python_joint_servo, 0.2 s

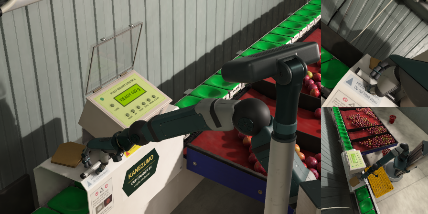R joints -51 28 90 8 8, 480 555 13, 13 29 -95, 68 67 30, 27, tips 15 26 125, 21 68 125, 4 68 125. Torso joints 460. Camera -941 616 973, 87 -17 -47, -21 -98 -2
arm.servo_j([-0.895, 0.485, 1.567, 0.132, 0.134])
arm.gripper.move(0.027)
arm.move_thumb(0.015, 0.026, 0.125)
arm.move_index(0.021, 0.068, 0.125)
arm.move_middle(0.004, 0.068, 0.125)
torso.move(0.460)

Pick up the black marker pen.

arm.gripper.move(0.018)
arm.move_thumb(0.015, 0.032, 0.125)
arm.move_index(0.021, 0.064, 0.125)
arm.move_middle(0.004, 0.064, 0.125)
